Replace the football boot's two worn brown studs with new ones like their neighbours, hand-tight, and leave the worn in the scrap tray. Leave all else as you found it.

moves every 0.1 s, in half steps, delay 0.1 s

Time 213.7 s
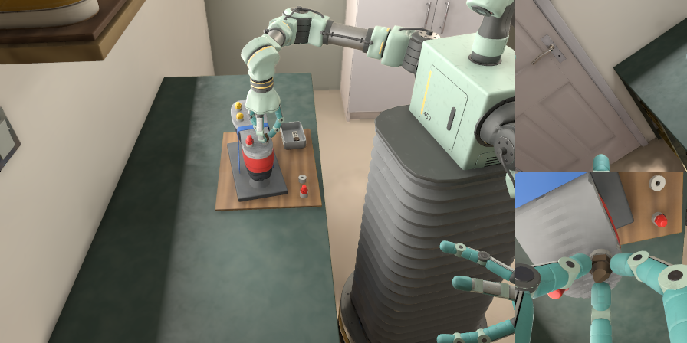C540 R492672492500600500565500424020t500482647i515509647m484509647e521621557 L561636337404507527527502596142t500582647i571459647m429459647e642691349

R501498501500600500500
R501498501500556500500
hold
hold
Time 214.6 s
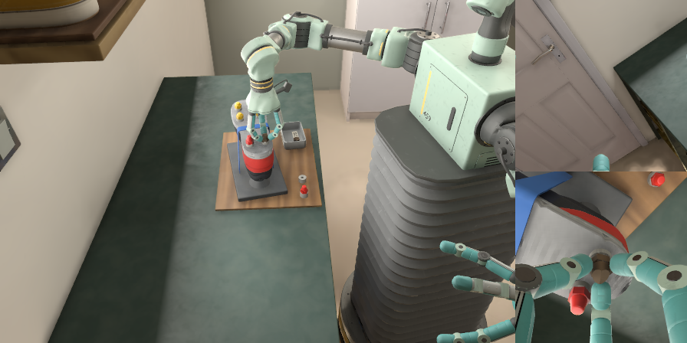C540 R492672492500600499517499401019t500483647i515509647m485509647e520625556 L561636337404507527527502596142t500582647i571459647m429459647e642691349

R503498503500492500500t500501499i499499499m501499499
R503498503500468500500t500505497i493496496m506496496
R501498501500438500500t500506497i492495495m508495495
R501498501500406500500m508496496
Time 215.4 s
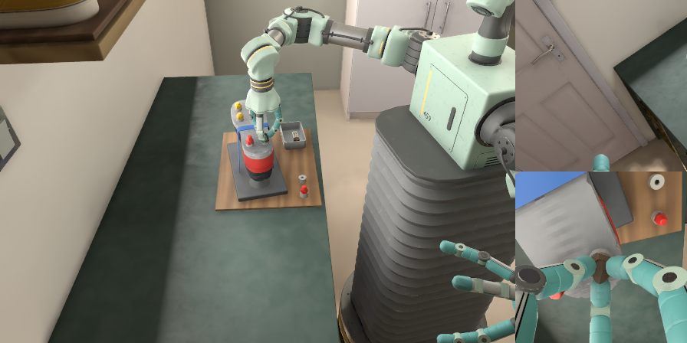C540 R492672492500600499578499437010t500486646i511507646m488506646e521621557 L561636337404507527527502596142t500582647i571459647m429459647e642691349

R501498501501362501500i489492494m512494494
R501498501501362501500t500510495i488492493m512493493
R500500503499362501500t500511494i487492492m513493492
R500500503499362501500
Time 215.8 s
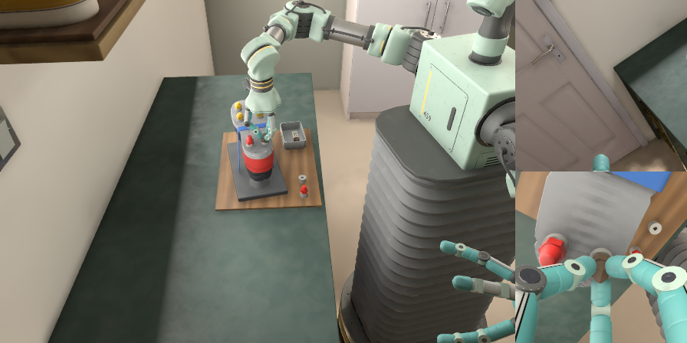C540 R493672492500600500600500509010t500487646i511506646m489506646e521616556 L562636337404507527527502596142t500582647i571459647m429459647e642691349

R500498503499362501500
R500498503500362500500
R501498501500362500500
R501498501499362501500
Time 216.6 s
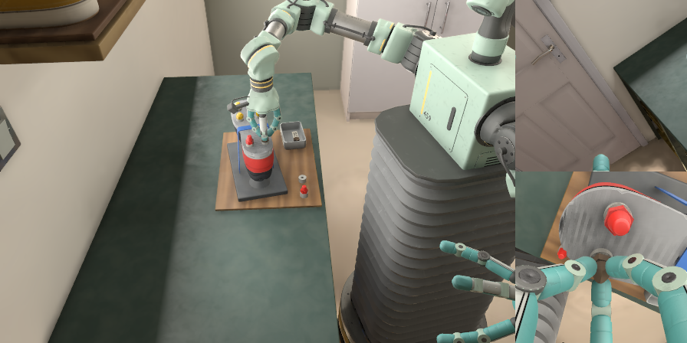C540 R492672492500600500494500600010t500487646i511507646m489507646e523610556 L561636337404507527527502596142t500582647i571459647m429459647e642691349

R501498501500362500500
R501498501500362500500
R501500501500362500500
R501498501499362501500
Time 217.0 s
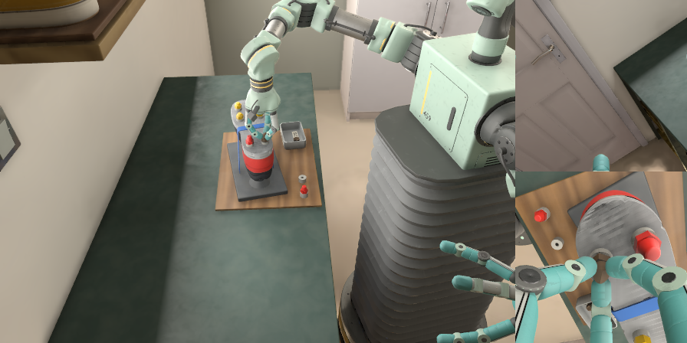C540 R492672492500600500426500568010t500487646i511507646m489507646e523607555 L561636337404507527527502596142t500582647i571459647m429459647e642691349

R503498503499362501500
R503498503499362501500
R503498503500368500500t500510495i488491492
R501498501500404500500
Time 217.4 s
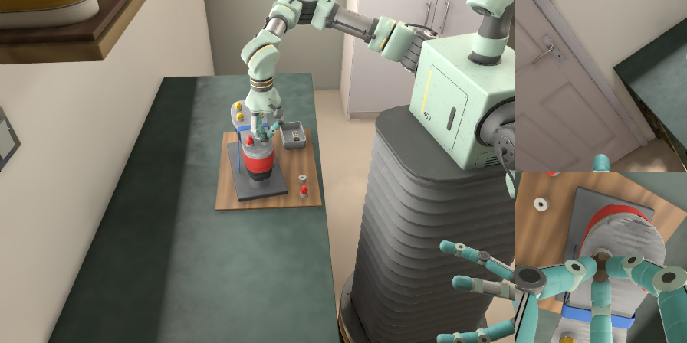C540 R492672492500600499400500497010t500487646i511507646m489506646e524605555 L561636337404507527527502596142t500582647i571459647m429459647e642691349

R501498501500446500500
hold
R503498503500494500500
hold
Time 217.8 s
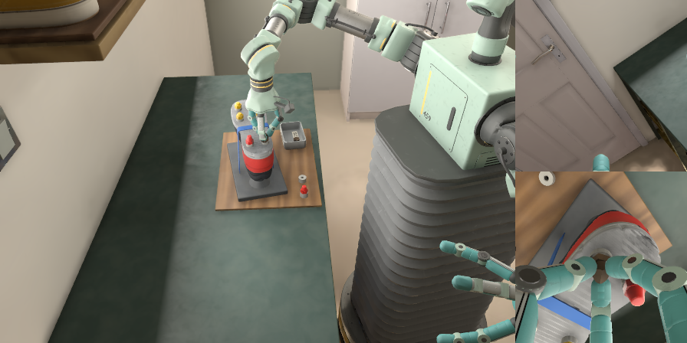C540 R492672492500600499406500466010t500487646i511506646m489506646e524604555 L561636337404507527527502596142t500582647i571459647m429459647e642691349

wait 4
R503500503
hold
hold
Rt500505498i494495497m507496497
R504500504500502500500t500499500i499500500m500499500
R504500504500510500500t500498500i501501500m499501500
R503500503500524500500t500497500i503501500m497501500
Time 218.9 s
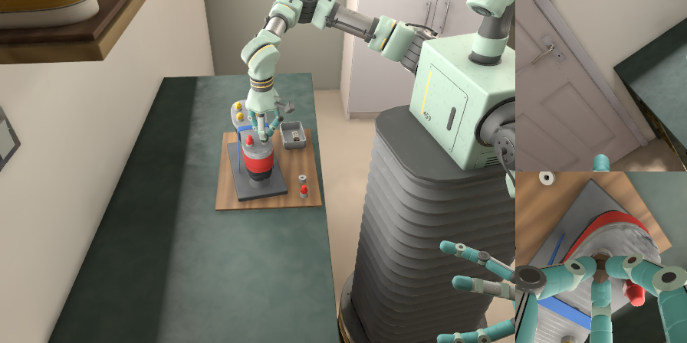C540 R492672492500600499406499465011t500486646i512507646m489507646e524604555 L561636337404507527527502596142t500582647i571459647m429459647e642691349

R503500503500560500500m498501500
R503498503499598499500i502501500
R503498503499626499500
R503498503499640499500
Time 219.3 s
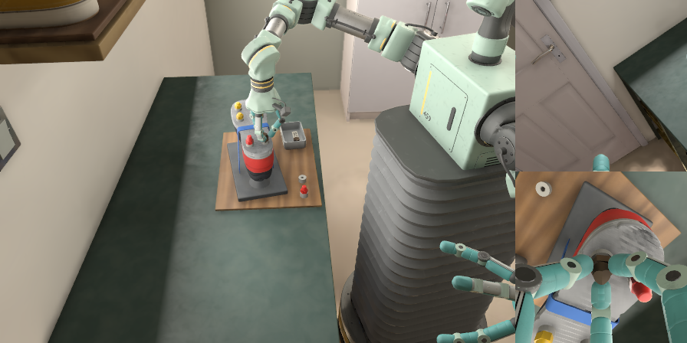C540 R493672492500600500400500491017t500483646i514508646m486508646e524605555 L561636337404507527527502596142t500582647i571459647m429459647e642691349

R501498501500642500500
R501498501500644500500m499501500
R501498501500644500500
R501498504500644500500
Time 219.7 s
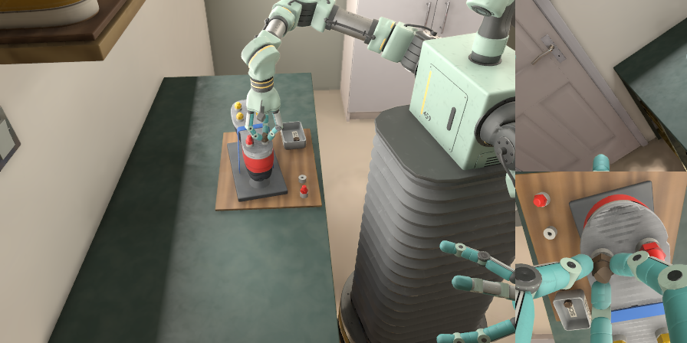C540 R493672492500600500423500564017t500483646i515508646m486508647e523607556 L561636337404507527527502596142t500582647i571459647m429459647e642691349

R501498504500644500500t500499500m499500500
R501498504500644500500i501500500e493526501
R503498503500644500500t500499500m499500500
R503498503499644499500
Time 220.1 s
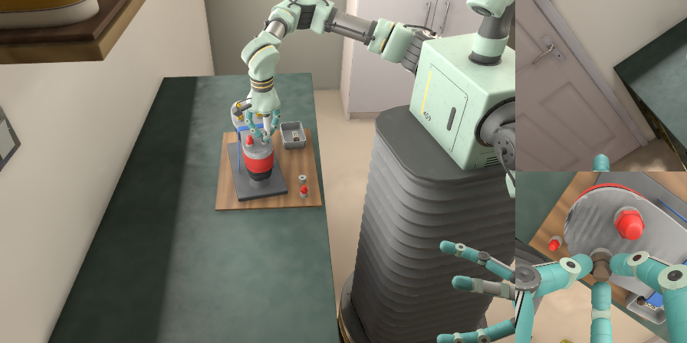C540 R493672492500600500482500598018t500483646i515509646m485509647e523609556 L561636337404507527527502596142t500582647i571459647m429459647e642691349

R501498501499644499500i500501500
R501498501500644500500
R501498501500644500500
R503498503500644500500
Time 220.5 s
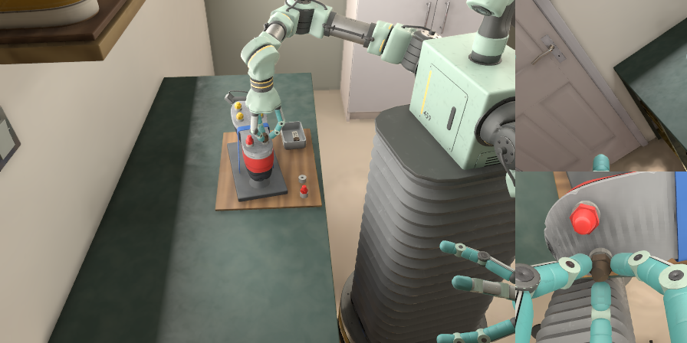C540 R493672492500600499566500575020t500482646i516509646m484509647e522613557 L561636337404507527527502596142t500582647i571459647m429459647e642691349

R503498503500644500500
R503498503500644500500
R503498503500644500500
R501498501500644500500
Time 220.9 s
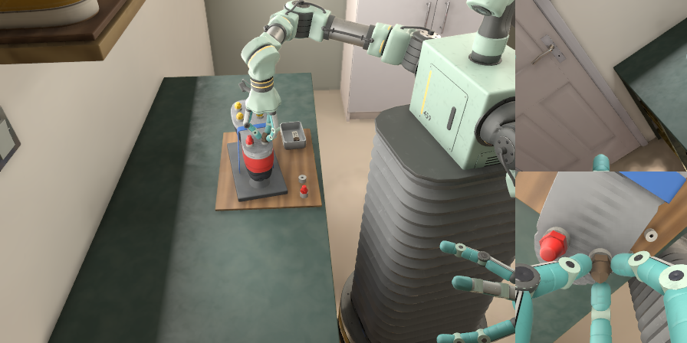C540 R493672492500600500599500515020t500482646i516509646m484509647e521617557 L561636337404507527527502596142t500582647i571459647m429459647e642691349

R501498501499644499500
R501498501499644499500
R503498503499644499500
R501498504500644500500
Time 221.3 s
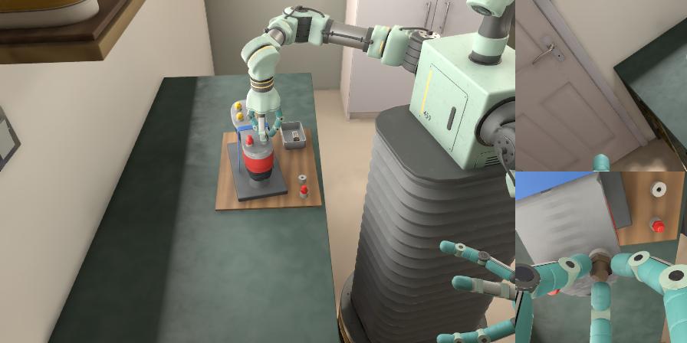C540 R493672492500600499573500431020t500482646i516509646m484509647e521621557 L561636337404507527527502596142t500582647i571459647m429459647e642691349

R501498504500644500500
R501498501500644500500
R501498501500644500500
R501498501499638499500
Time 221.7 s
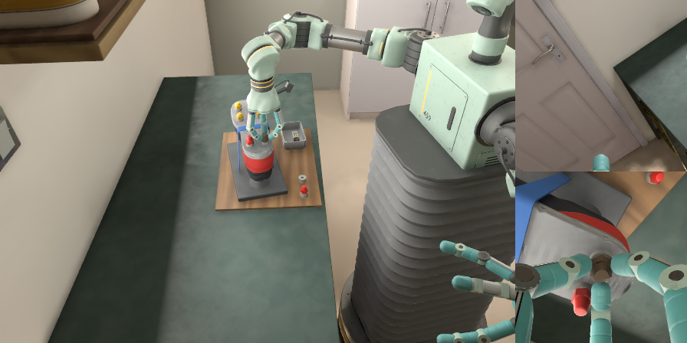C540 R493672492500600499501499400020t500482646i516509646m484509647e520625556 L561636337404507527527502596142t500582647i571459647m429459647e642691349

R503498503499600499500
R503498503499556499500
R503498503500522500500
hold
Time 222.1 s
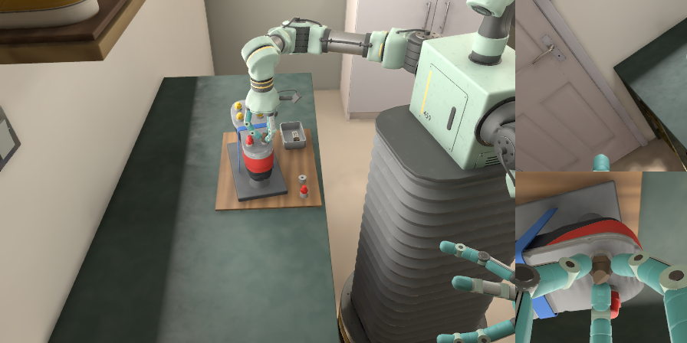C540 R493672492500600499443499418020t500482646i516509646m484509647e520629556 L561636337404507527527502596142t500582647i571459647m429459647e642691349

hold
hold
R501498504500498500500t500504500i496497500m504498500
hold
R501496504500496500500t500504500i496497500m504498500
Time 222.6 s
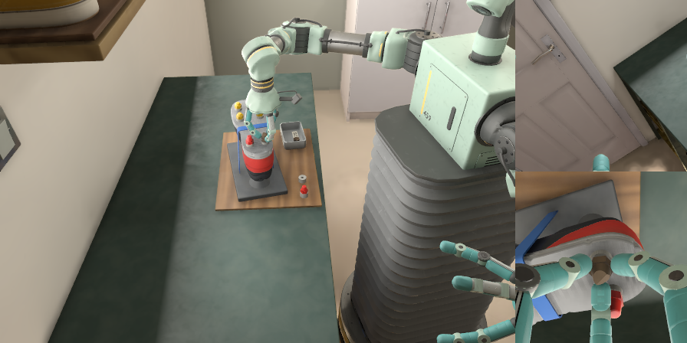C540 R493672492500600499441500419019t500483646i515509647m485509647e520629556 L561636337404507527527502596142t500582647i571459647m429459647e642691349

R503496503500492500500t500504501m500500499
R503498503500468500500t500502499i496498498m504498498
R501498501500438500500t500505497i491495495m509494495
R501498501500402500500t500509494i486492491m515492492
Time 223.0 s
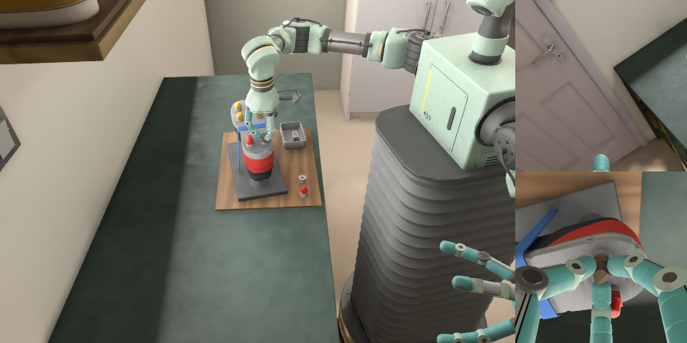C540 R493672492500600500445500416013t500487647i513508647m486508647e520629556 L561636337404507527527502596142t500582647i571459647m429459647e642691349

R501498501500378500500t500510495i486491492m515492492
R503498503499362501500i487492492
R503496503499356501500m515494492
R503498503499352501500i488492493
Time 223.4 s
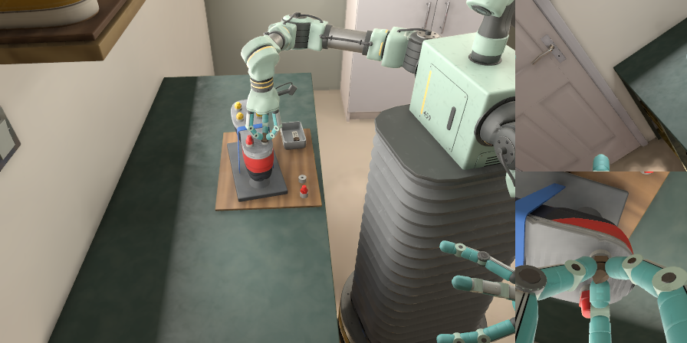C540 R493672492500600500502500400010t500487646i511507646m487506646e520625556 L561636337404507527527502596142t500582647i571459647m429459647e642691349

R503498503500352500500
R503498503501350501500
R503498503501352501500
R503498503501352501500
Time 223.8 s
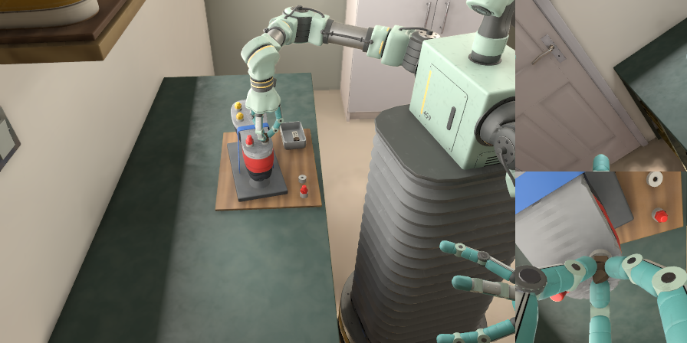C540 R493672492500600499575500434010t500487646i511506646m487506646e521620557 L561636337404507527527502596142t500582647i571459647m429459647e642691349

R503498503500352500500
R503498503500350500500
R503498503500350500500
R503498503500352500500t500510495m514495493
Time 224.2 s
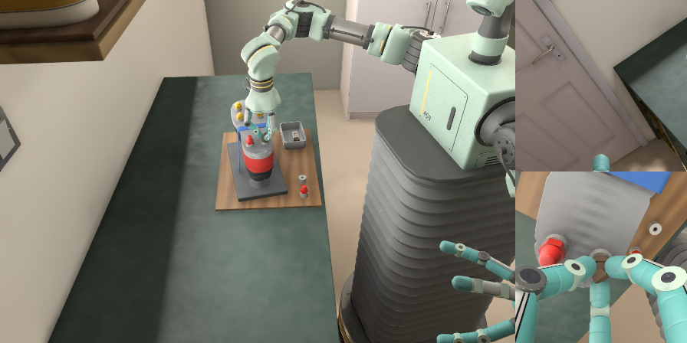C540 R492672492500600500599500510010t500487646i511506646m488506646e522615557 L561636337404507527527502596142t500582647i571459647m429459647e642691349

R504498501500352500500
R504498501499352501500
R503498503499352501500
R503498503499352501500
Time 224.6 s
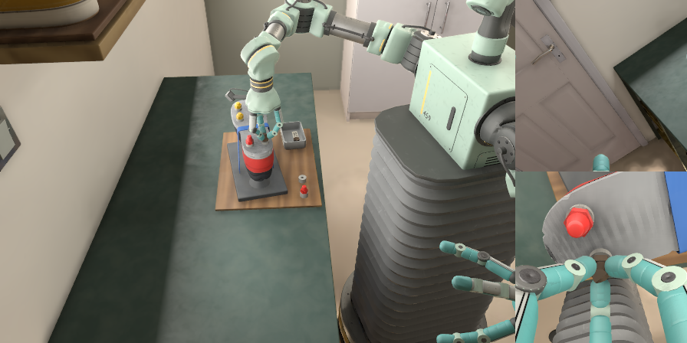C540 R492672492500600500568500573010t500487646i511506646m488506646e522611556 L561636337404507527527502596142t500582647i571459647m429459647e642691349

R503498503500352500500
R503498503500350500500
R503498503500350500500
R504498504500350500500
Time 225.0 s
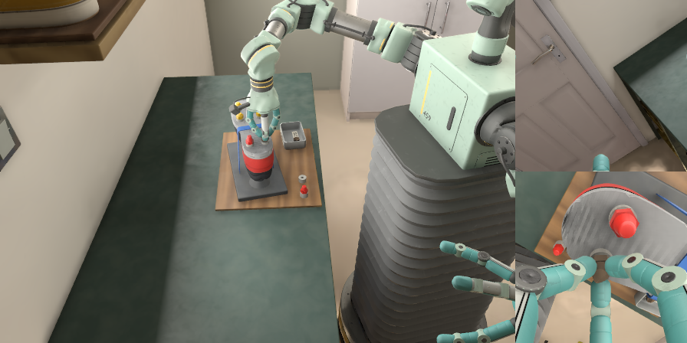C540 R492672492500600500482500598010t500487646i511506646m488506646e523608556 L561636337404507527527502596142t500582647i571459647m429459647e642691349

R504498504500352500500
R504498504500352500500
R503498503500352500500
R503498503500352500500
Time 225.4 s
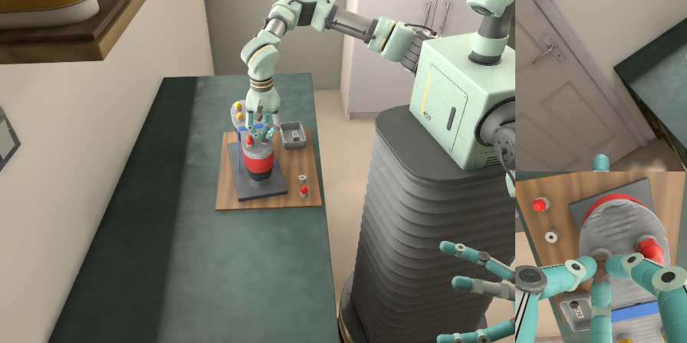C540 R492672492500600500415500553010t500487646i512506646m488507646e524606556 L561636337404507527527501596142t500582647i571459647m429459647e643691349

R503498503500358500500
R503498503499396501500
hold
hold
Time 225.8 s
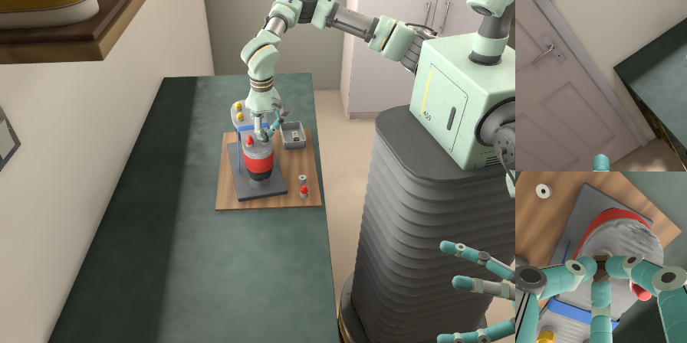C540 R493672492500600500402500479010t500487646i511506646m488507646e524604555 L561636337404507527527502596142t500582647i571459647m429459647e642691349

R503498503500494500500
hold
hold
hold
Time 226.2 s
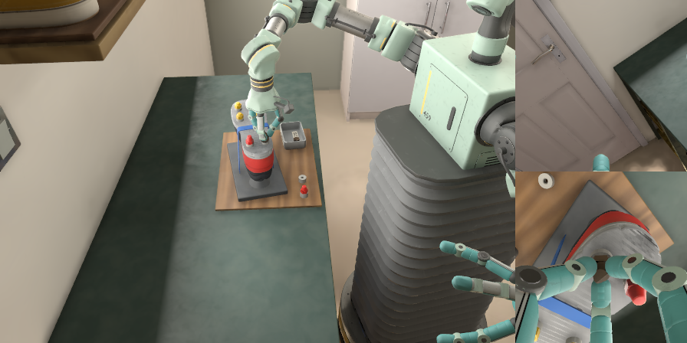C540 R493672492500600499405500469010t500487646i511506646m488507646e524604555 L561636337404507527527502596142t500582647i571459647m429459647e642691349

R503498503500502500500t500505497i494496496m507497497
R503498503500504500500t500501500i499500500m501500500
R503498503500510500500t500498500i501501500m499501500
R503498503500524500500t500497500i502501500m498501500
R501498504500560500500t500497500i502501500m498501500
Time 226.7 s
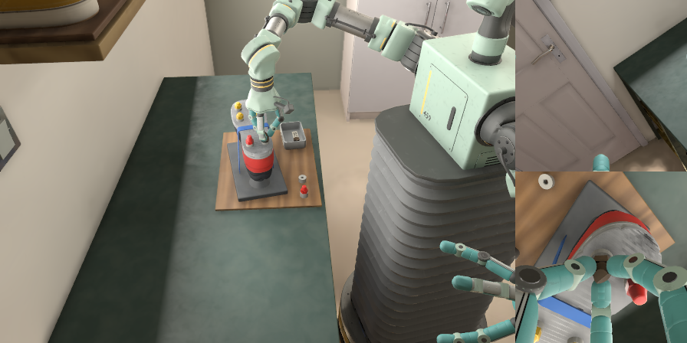C540 R493672492500600499404500471013t500486646i513507647m487508647e524603555 L561636337404507527527502596142t500582647i571459647m429459647e642691349

R501498504500598500500t500498500
R501498504500626500500
R501498501499638499500
R501498501499642499500i500500499m500500499
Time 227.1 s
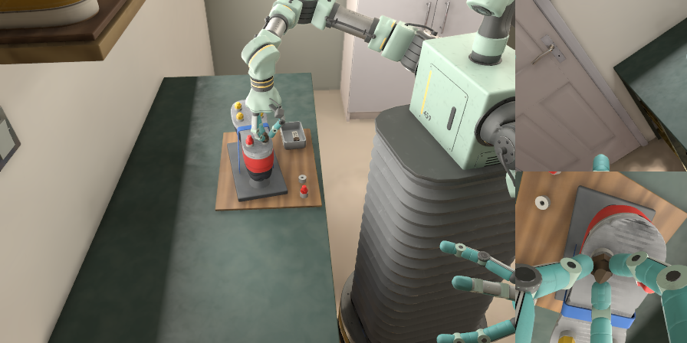C540 R493672492500600500401500515017t500483646i515508647m485509647e524605555 L561636337404507527527502596142t500582647i571459647m429459647e642691349

R503500503500644500500
R503498503500644500500t500499500i501501500m499500500
R503498503500644500500e493524499
R503498503500644500500
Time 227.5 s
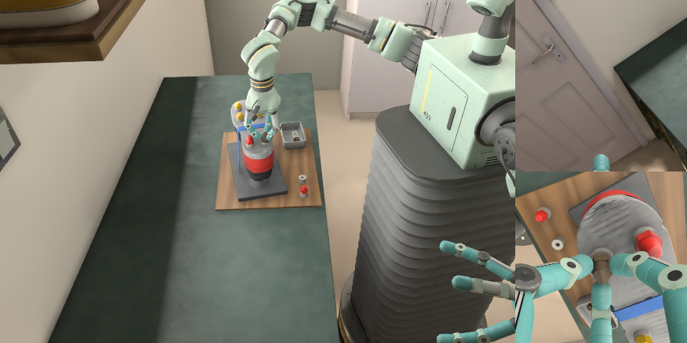C540 R493672492500600500441500581018t500483646i515508646m485509646e523607556 L561636337404507527527502596142t500582647i571459647m429459647e642691349

R501498501500644500500
R500498503500644500500
R501498504500646500500
R501498504500646500500t500499500
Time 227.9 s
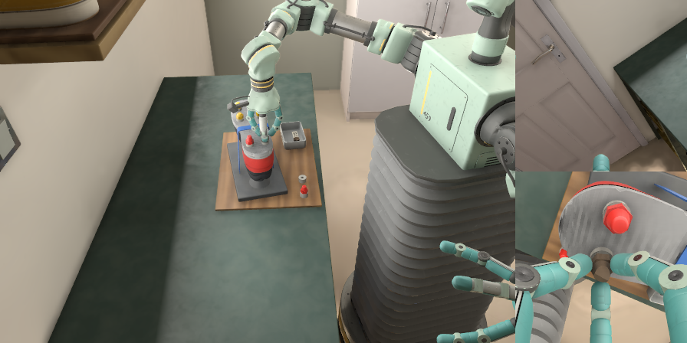C540 R493672492500600500517500599019t500483646i515509646m485509646e523610556 L561636337404507527527502596142t500582647i571459647m429459647e642691349

R503498503500644500500
R501498501500644500500
R501498501500644500500
R501498501500644500500
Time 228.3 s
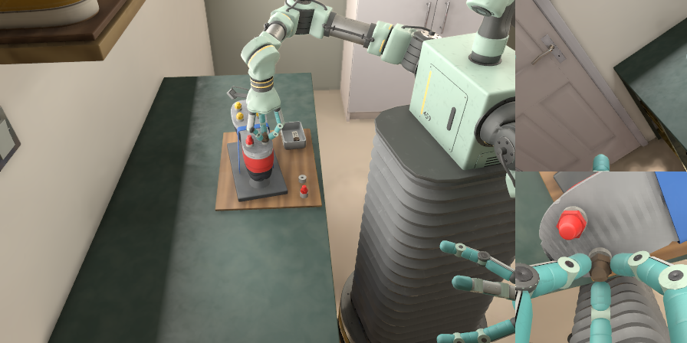C540 R493672492500600500583500556020t500482646i515509646m485509646e522614557 L561636337404507527527502596142t500582647i571459647m429459647e642691349

R503498503499644501500
R503498503500644500500
R503498503500644500500
R503498503499644499500
